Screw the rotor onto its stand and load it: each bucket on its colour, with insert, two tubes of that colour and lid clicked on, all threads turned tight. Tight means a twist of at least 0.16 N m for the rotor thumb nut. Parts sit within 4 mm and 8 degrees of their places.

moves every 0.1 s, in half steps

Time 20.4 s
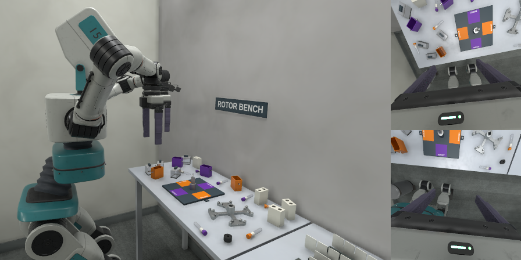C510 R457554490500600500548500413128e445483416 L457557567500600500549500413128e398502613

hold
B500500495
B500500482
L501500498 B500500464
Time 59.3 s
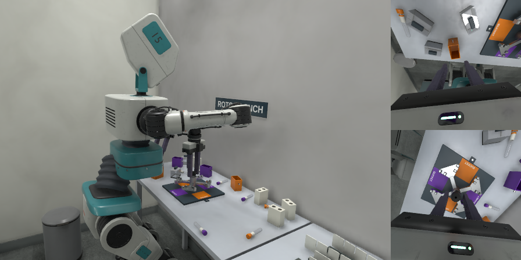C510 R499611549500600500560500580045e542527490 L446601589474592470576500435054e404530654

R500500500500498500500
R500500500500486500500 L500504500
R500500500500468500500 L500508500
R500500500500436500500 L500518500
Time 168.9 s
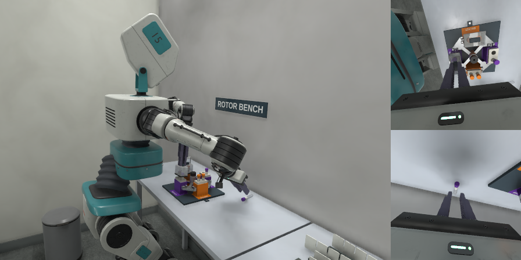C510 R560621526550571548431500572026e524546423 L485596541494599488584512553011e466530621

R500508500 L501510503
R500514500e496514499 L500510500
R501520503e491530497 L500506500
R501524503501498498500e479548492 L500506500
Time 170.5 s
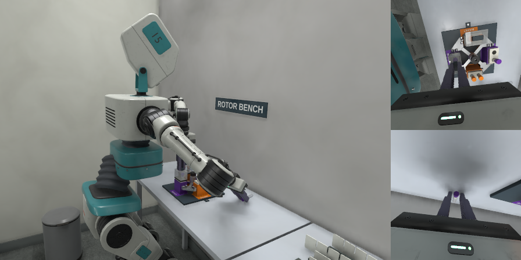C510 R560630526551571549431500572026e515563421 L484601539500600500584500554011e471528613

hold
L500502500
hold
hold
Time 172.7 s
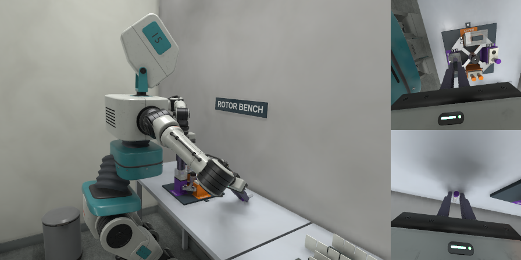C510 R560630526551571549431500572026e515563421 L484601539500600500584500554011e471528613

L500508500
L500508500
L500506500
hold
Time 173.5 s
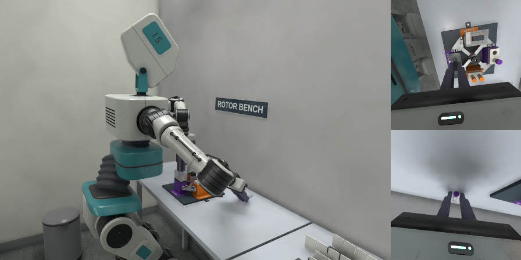C510 R560630526551571549431500572026e515563421 L484602539500600500584500554011e471529613

hold
R500500500500500500487 L500502500500500500534
hold
hold
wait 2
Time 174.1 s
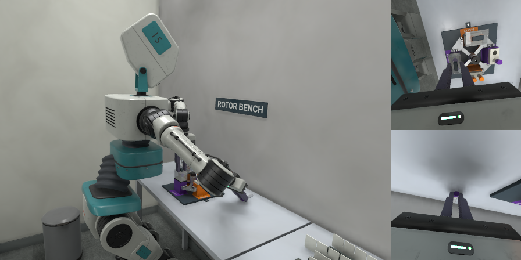C510 R560630526551571549431500572016e515563421 L484602539500600500584500554037e471529613

hold
R500500500500500500496
hold
hold
L500496500
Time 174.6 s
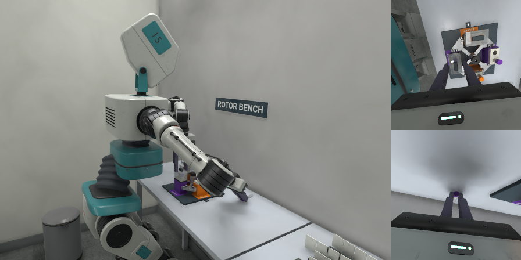C510 R560630526551571549431500572016e515563421 L484602539500600500584500554045e471529613

L500490500
L500478504
L499468515500502500500
R500498500 L499466536500506500500
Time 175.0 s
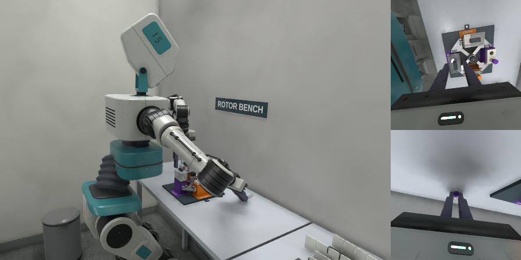C510 R560630526551571549430500572016e515563421 L484597542500600500585500552045e470526615

R500492500 L501470560500510500500
R499482502498498499500 L500486585500514500500
R497472508495496496500 L502500603500516500500
R490460520485490490500 L502508610502518501500
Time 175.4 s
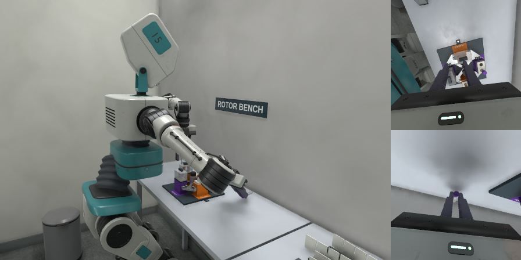C510 R560625527551571548429504570016e516562421 L484594562500600500590500543045e459526630

R483452534473482481500 L501512611502518501500
R476450553458470474500 L501512613502518501500
R470450570448462468500 L500512615502518501500e413508557
R467450577440456467500 L502512616500518500500e412502546
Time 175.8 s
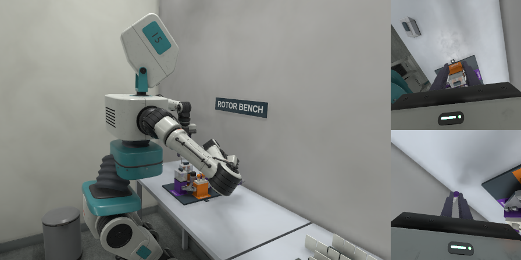C510 R554613540556574537419540543016e524571437 L484597587500600500595500530045e440529645

R464450579435454467500 L501510613500518500500e415508539
R462450580434452471500e556480670 L501510611502518501500e426510528
R462450580432452475500e556430670 L501512613502518501500
R461452575431452479500e545390666 L503512614502518501500
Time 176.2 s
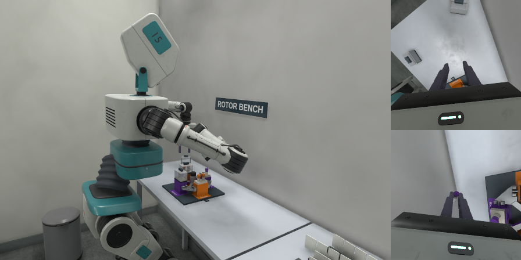C510 R545603558562576519426565484016e537567474 L485599612500600499599500517045e422531652

R459450570432452483500e523366656 L503510614503518499500
R447454551430452487500e498364638 L501510613501518498500
R432462528431452491500e474364621 L501510613500518500500
R418470504431454496500e458374602 L501512611502518501500
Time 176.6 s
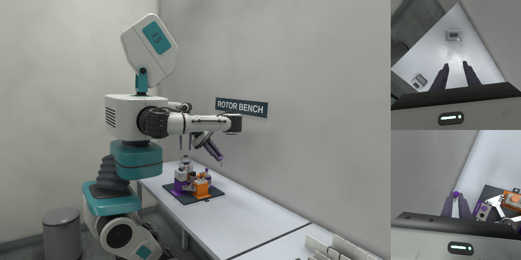C510 R532593567566575502449547428016e537537506 L485602638500600499600500503045e412532654

R410478484430456498500e440386593 L502516605502518501500
R413486476435460502500e433402577 L503522591503516499500
R422494475445466503500e432424562 L501528571503512499500
R443502481460476504500e445450544 L502530546503508499500
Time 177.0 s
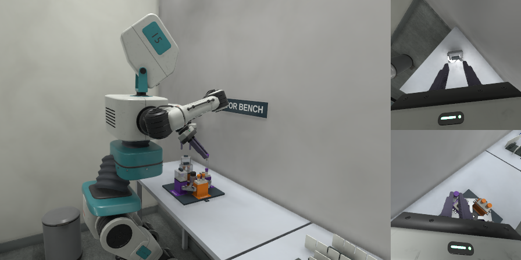C510 R515591562568572488474508404016e523515524 L485607656500600499600500493045e410534654

R466508487475486504500e462468528 L502528522
R484508496e478480513 L502518507
R496506499e490486503 L502508501500500500500
R500504500499500502500e496494500 L500504500
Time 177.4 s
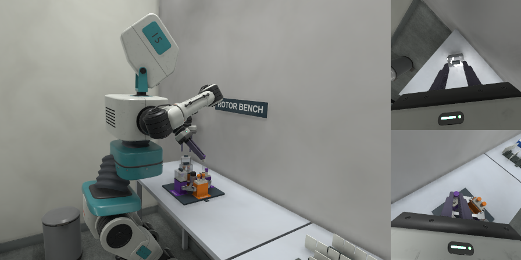C510 R512592561568572485478500403016e517510528 L486611658500600500600500492045e411536654

hold
hold
hold
L501502498
R500504500 L501510498
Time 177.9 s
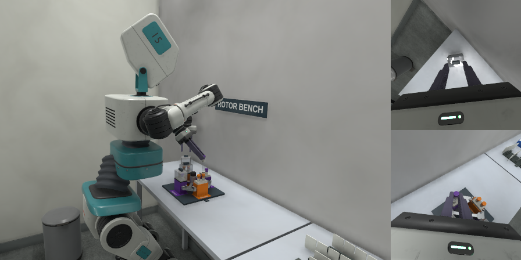C510 R512592561568572485478500403016e517510528 L486611658500600500600500492045e411536654

R500510500 L498522499
R500514500 L500532500
R501520498 L500534500501502498500
R503528499 L501530498
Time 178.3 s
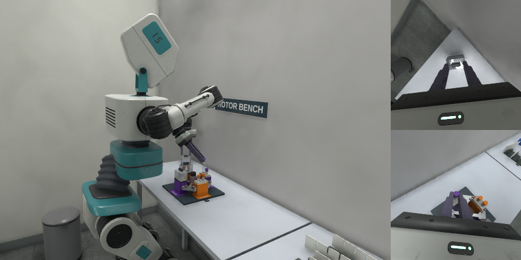C510 R512596561568572484478500403016e517511529 L485618658500600500600500491045e411538654

R502534501 L500518500
R499540502 L500508500
R498538499
R500532500
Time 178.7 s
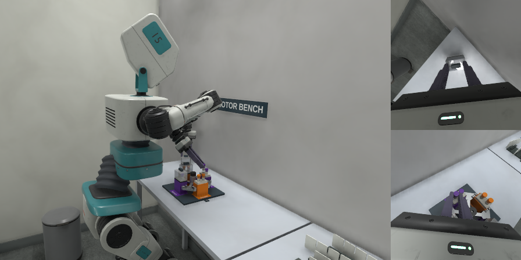C510 R512604561568572484478500402016e516516531 L485620658501600500600499491045e411539654

R500524500
R500516500
R500508500
R500504500
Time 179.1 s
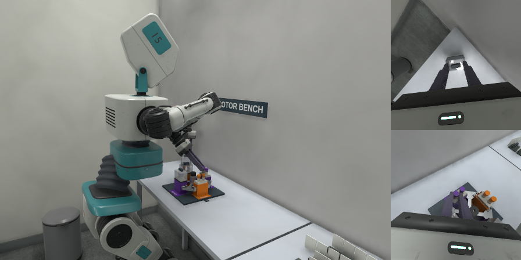C510 R512607561568572485478500403016e516519532 L485620658501600500600499491045e411539654

hold
hold
R500502500499500502510 L500500500500500500477
hold
hold
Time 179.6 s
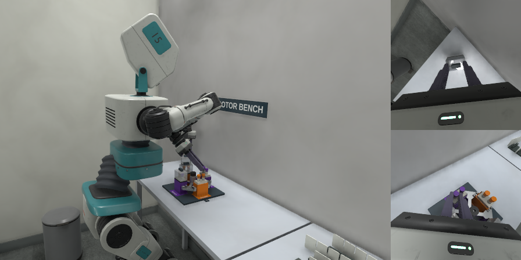C510 R512607561568572484478500403016e516519532 L485620658501600500600499491045e411539654

hold
hold
hold
R500498500
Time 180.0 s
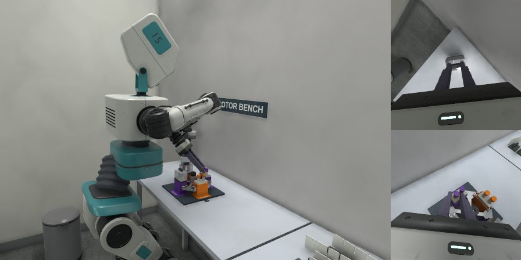C510 R512608561567572484478500403026e516519532 L485620658501600500600499491028e411539654

R500496500 L500498500500500500490
R500484500 L501490496
R501466498 L504478489500502500500
R506456489506506502500 L509470471499508502500
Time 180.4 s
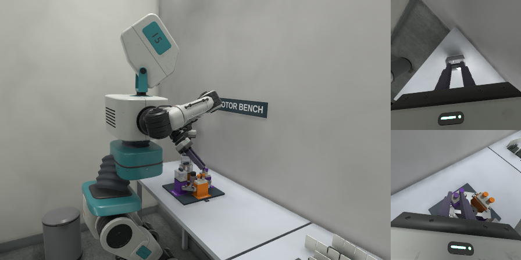C510 R512604561567572484478500403026e516516531 L486617657501600500600499490028e411538654

R515454476512512507500 L517464449499514502500
R529464457521522512500 L525460428497520501500
R543484437530534516500 L527460410495524502500
R554500424535544520500 L531462399495526502500e545482493
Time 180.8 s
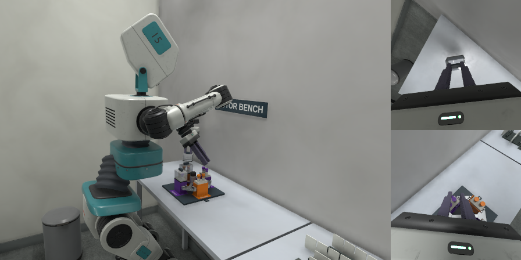C510 R518596552559580486461513409026e528510515 L490609641499600498597500476028e417536653

R556510418536548524500 L533464395496528500500
R555516414533550525500 L533464395495530502500
R556516412531554526500 L533464395495528502500
R558514413528556528500 L532464397494528500500
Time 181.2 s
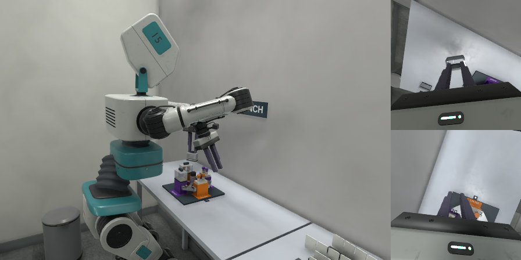C510 R530599533537592491427523436026e541513478 L498601618497600496589501455028e430533649

R558514413524558526500 L530464396494528500500
R555514414520558527500 L533464395494528500500
R555512416517556528500e463532369 L533464395494528500500e571480458
R549510424514550526500 L532464397494528500500
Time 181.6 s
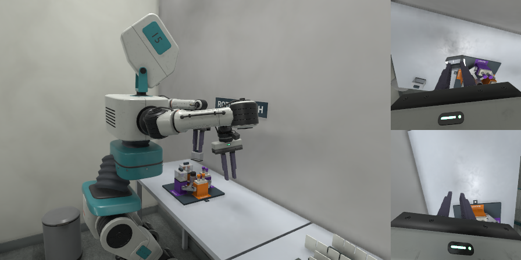C510 R543602514513599496403512477026e536521443 L505593594496600492577498437028e445529642

R541508441509542521500 L532464397494528498500
R528506459503528514500 L531466399494528498500
R515502476502514507500 L531470400494528500500
R506500489501508503500 L526484412494524500500
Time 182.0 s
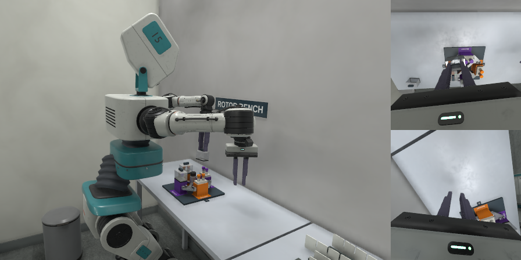C510 R549603504500600500400500500026e531525432 L512585572494599489562495422028e460526629

L521506431496518499500
R502500501498500499500 L514528456497512497500
L508544479
L503544492498502499500
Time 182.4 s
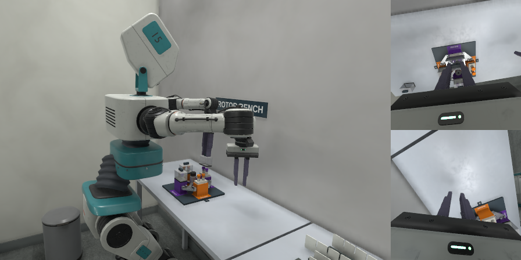C510 R550603504500600500400500502026e531525432 L515590561494599488554493416028e466529622

L501536498
L500524500
L500512500
L500504500
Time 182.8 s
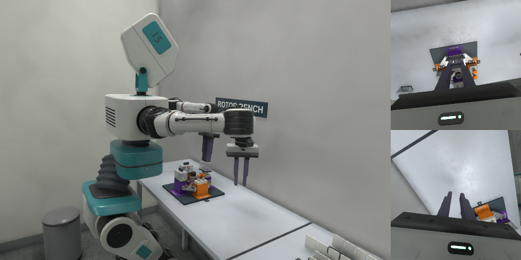C510 R550603504500600500400500502026e531525432 L515596560493599487553493416028e466532622

hold
hold
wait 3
L500504500
L499508502501500498500
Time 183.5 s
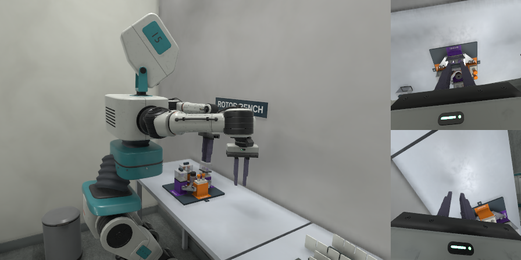C510 R550603504500600500400500502026e531525432 L515597560494599488553493416028e466532622

L499510502
L500510500
hold
L501504498
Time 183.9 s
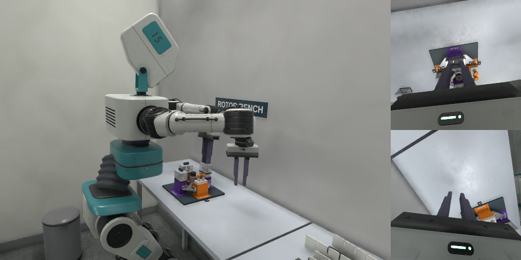C510 R550603504500600500400500502026e531525432 L515598560494599488553493416028e466533622

L499502497
L498500495502500501500
L498500495503500499500
L498502495505500498500
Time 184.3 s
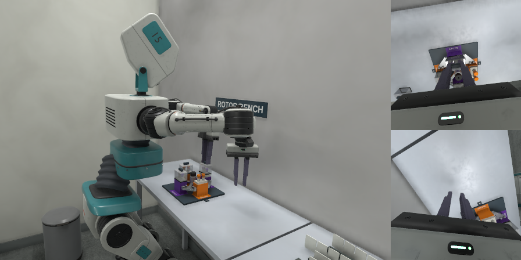C510 R550603504500600500400500502026e531525432 L515599559495599489553494416028e466533622

L498504493510500495500
L498504493514500492500
L498506495514500492500
L497506497510500495500
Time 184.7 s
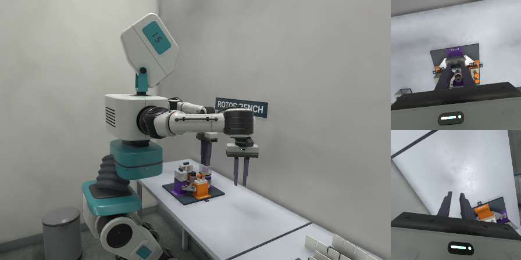C510 R550603504500600500400500502026e531525432 L514600558500600499553499415028e468531619

L498506499505500498500
L499506502
hold
hold
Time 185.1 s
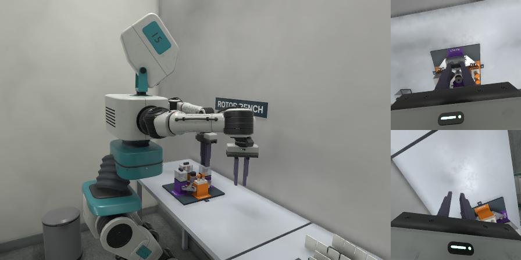C510 R550603504500600500400500502026e531525432 L514601558501600500553500415028e468531618

hold
L500504500
L500510500
L500516500
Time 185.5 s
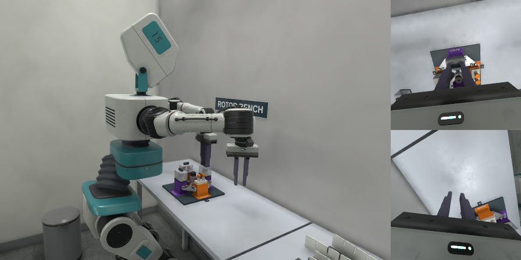C510 R550603504500600500400500502026e531525432 L514602558501600500553500415028e468531618

L500524500
L500530500
L502532501
hold
R502502501 L500530500
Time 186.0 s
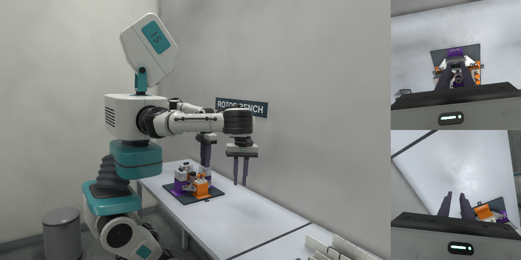C510 R549603504500600500400500502026e531525432 L514602558500600500553500415028e469532618

L500520500
L502508501
L502496501
L500488500
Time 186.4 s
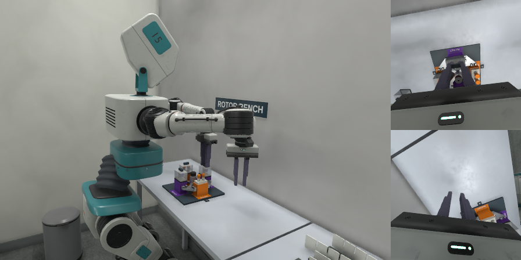C510 R550604504500600500400500502026e531525432 L514601558500600500553500415028e468531618

L500486500
hold
hold
hold
L500502500
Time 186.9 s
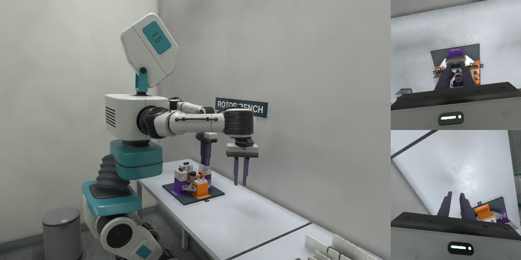C510 R550603504500600500400500502026e531525432 L514600558500600500553500415028e468531618

L498508499
L498510499
L500506500
L500502500
hold
